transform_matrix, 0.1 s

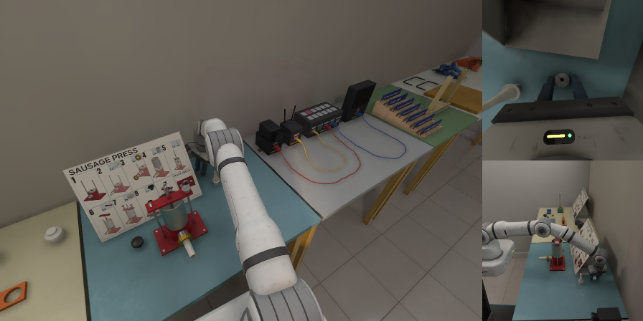R 762 -43 18, -10 27 -96, 94 35 -1, 34. Base. Camera -1 114 775, 66 -32 -67, -44 -90 0
matrix: -0.329 0.938 -0.104 0.762 0.899 0.345 0.269 -0.043 0.288 -0.005 -0.958 0.018; gripper: 0.034
base: 0.000 0.000 0.000

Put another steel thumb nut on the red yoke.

matrix: -0.329 0.938 -0.105 0.762 0.899 0.345 0.268 -0.044 0.288 -0.006 -0.958 0.017; gripper: 0.000
